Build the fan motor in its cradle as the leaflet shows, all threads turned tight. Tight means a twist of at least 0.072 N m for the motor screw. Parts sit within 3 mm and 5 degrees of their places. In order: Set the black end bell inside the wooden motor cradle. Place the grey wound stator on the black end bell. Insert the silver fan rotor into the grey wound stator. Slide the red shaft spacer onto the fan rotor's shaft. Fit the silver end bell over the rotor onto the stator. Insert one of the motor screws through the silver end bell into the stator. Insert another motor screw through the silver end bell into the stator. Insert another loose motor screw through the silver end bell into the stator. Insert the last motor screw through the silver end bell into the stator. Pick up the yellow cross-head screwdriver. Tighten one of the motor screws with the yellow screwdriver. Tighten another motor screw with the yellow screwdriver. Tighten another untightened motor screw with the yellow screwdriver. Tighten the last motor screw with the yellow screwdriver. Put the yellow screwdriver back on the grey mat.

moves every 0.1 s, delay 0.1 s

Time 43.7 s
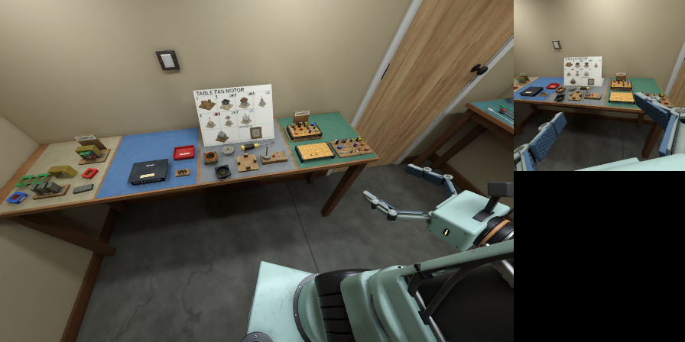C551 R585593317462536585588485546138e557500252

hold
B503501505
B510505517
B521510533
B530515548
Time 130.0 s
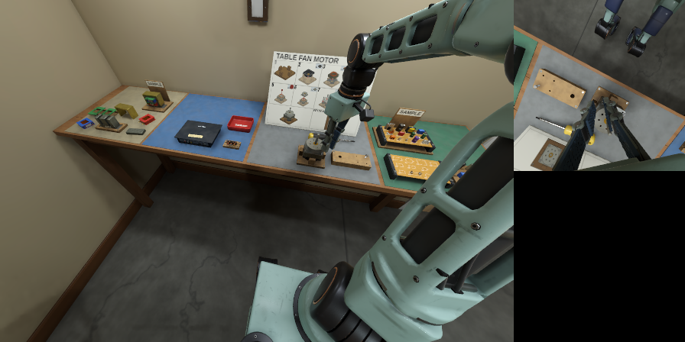C551 R566602365501600500412501453019e561506281

R536499504500517500500
R537503505500518500500
R537505505500517500500
R537507505500517500500
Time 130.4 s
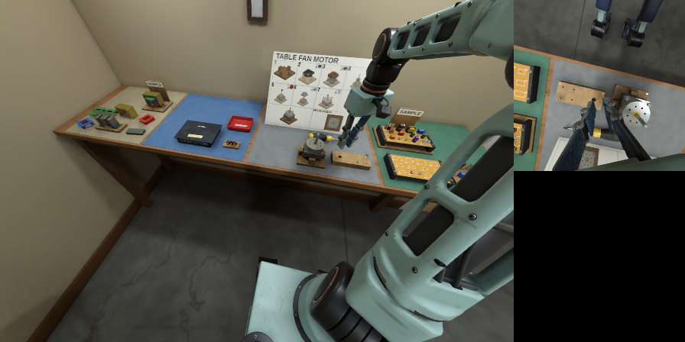C551 R582603367500600499403500478019e567509284

R537508504500517500500
R536509504500518499500
R536512505500518499500
R533516505500517499500
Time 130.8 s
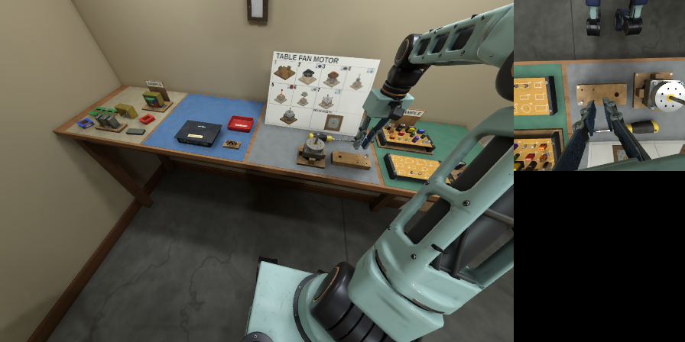C551 R598607369500600499400500504019e573514289

R531519504500516499500
R519518502501511499500
R508517501501506500500
R502512500e506504501
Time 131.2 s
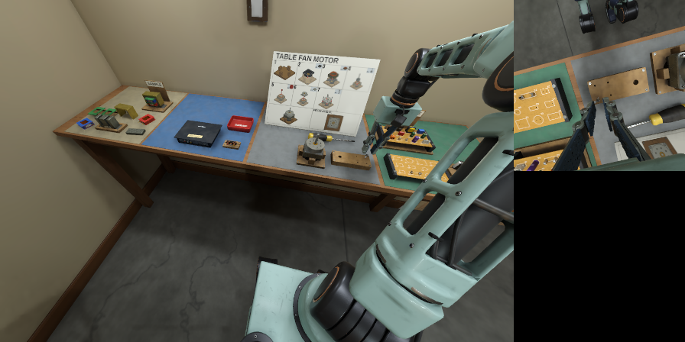C551 R607615370500600499402500521019e577518293

R500509500
hold
R499501500
hold
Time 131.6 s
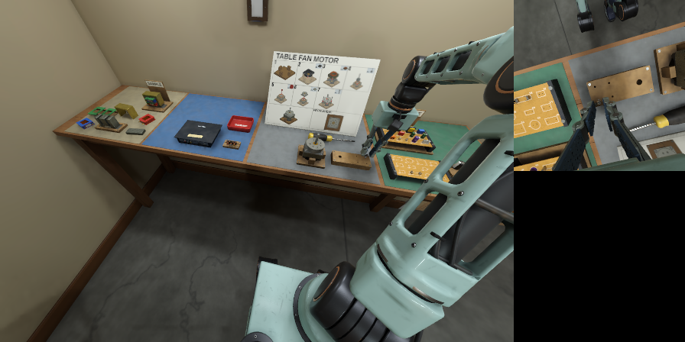C551 R607617370500600500402500522019e578518293

R500500500500500500481
hold
hold
hold
hold
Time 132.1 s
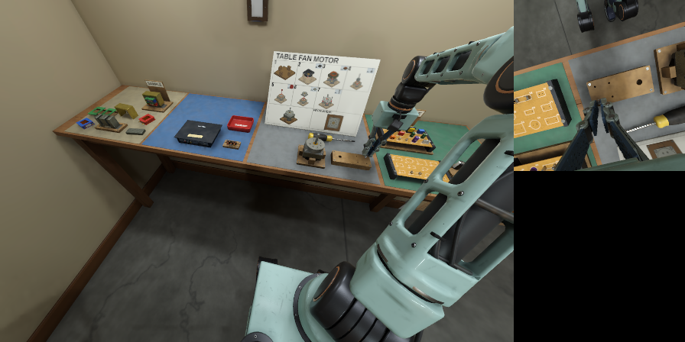C551 R607617370500600500402500522008e578518293

hold
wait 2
R500491500
R498481501500499500500
R487473503500494500500
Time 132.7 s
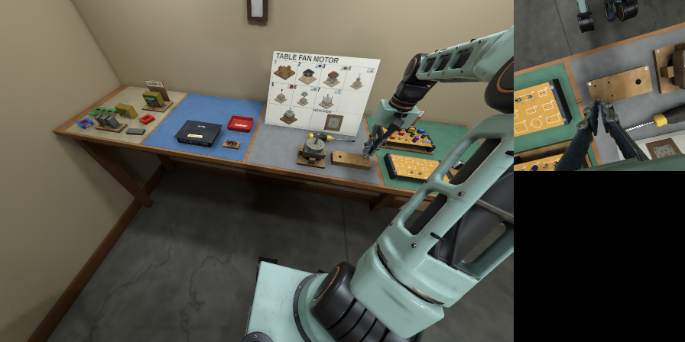C551 R606613370500600500402500521008e577517292

R475471507500488500500
R464473510500484499500
R458479511499483500500
R453483512499482500500
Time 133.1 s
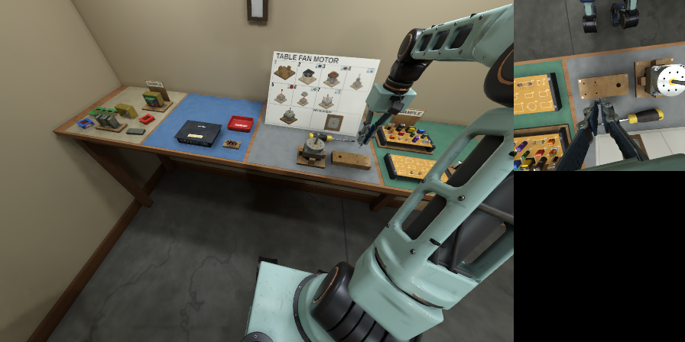C551 R592602374501600500400501500008e571514291

R453486513500482501500
R451488513500482501500
R451491512500482500500
R451494513500482500500
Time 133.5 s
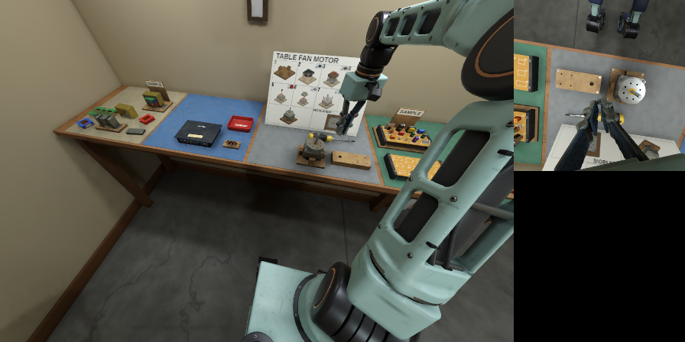C551 R571596379501600499404501473008e565513293

R452497513500483501500
R457504511500485501500e495505511
R464509509501487500500
R477514506501490501500
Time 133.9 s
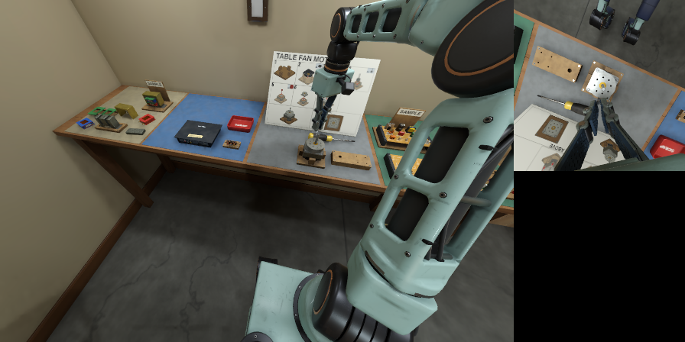C551 R552597384501600500413501451008e561515298

R489515503500493501500
R497512501
R499508500500499500500
R500505500
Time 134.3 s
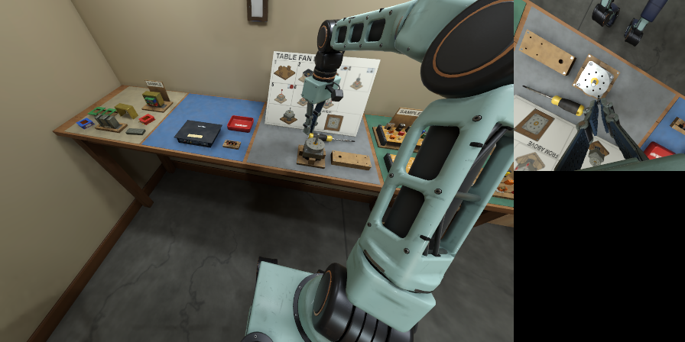C551 R549603385501600500416500446008e561516300

R500504500
hold
R500501500
hold
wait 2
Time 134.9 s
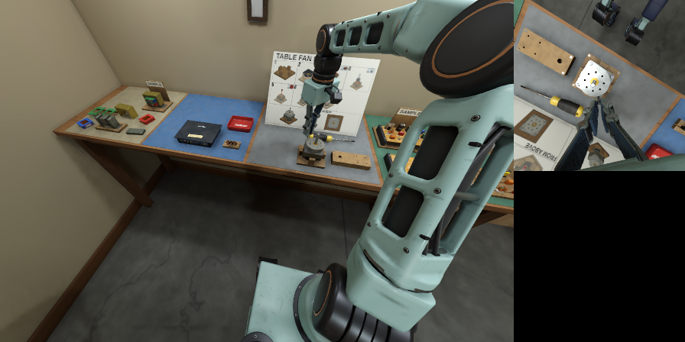C551 R549604385501600500416501446008e561516300

R500501499
R501502499501500500500
R501502499
R500502500
R499503500
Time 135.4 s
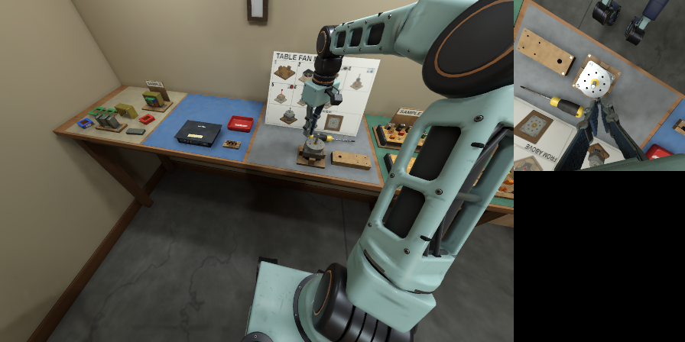C551 R549604384501600501416501445008e561516299

R500504500
R500505500
R500505500
hold
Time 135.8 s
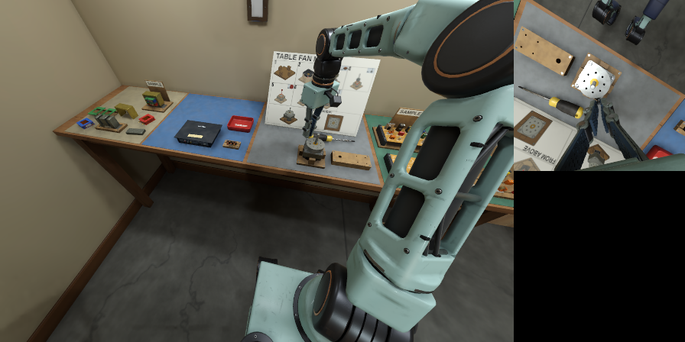C551 R549606384501600501416501445008e562516300

hold
hold
R500505500
R500510500
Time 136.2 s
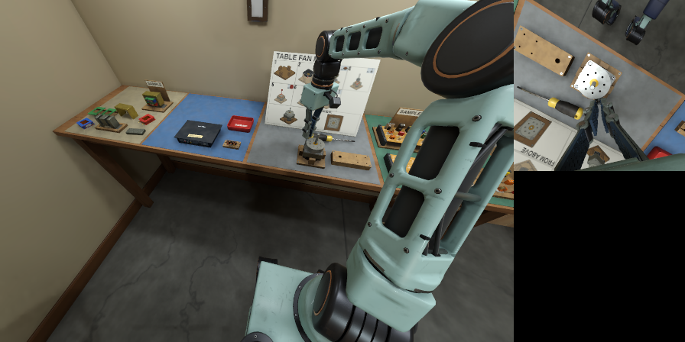C551 R549607384501600501416501445008e562516300

R500509500
R500505500
R500504500
R500503500
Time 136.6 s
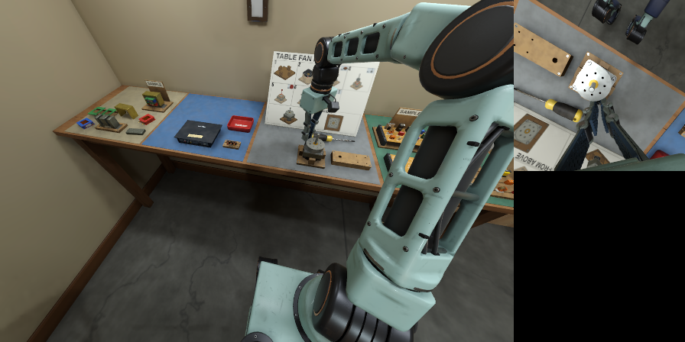C551 R549611384501600501416501445008e562517300

hold
hold
R500501500500500500511
hold
hold
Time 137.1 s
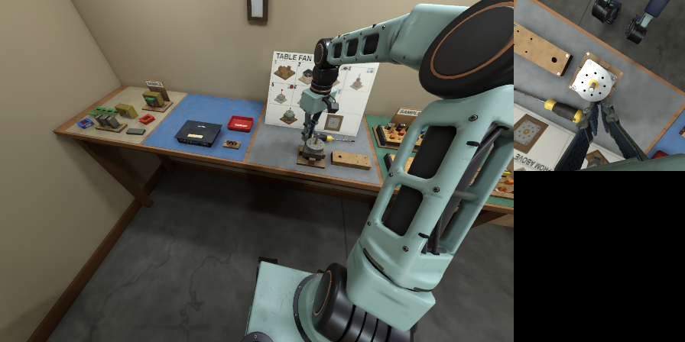C551 R549611384501600501416501445014e562517301

hold
hold
hold
R500489500
R500479500500499500525
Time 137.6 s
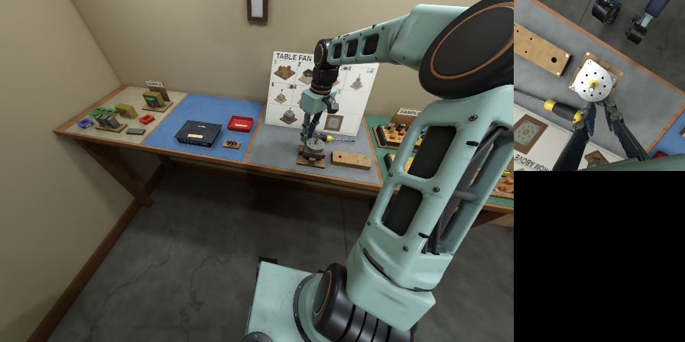C551 R549611384501600501416501445019e562516300

R502478503500495497500
R504486508499490495500
R506493511498486493500
R508496513497484492500
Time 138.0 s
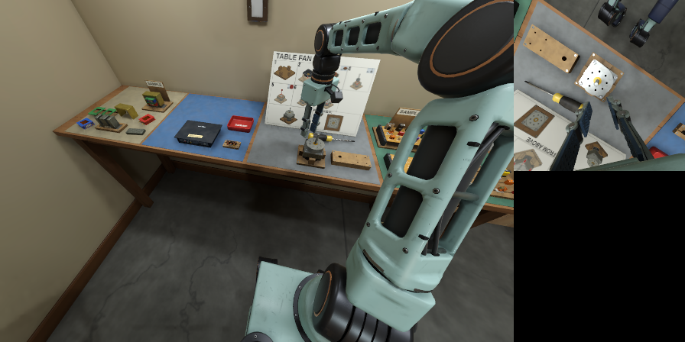C551 R550603387506600500422505437044e560517302

R507499513497484492500
R508501513497484492500
R509502513497484492500
R509503514496484492500
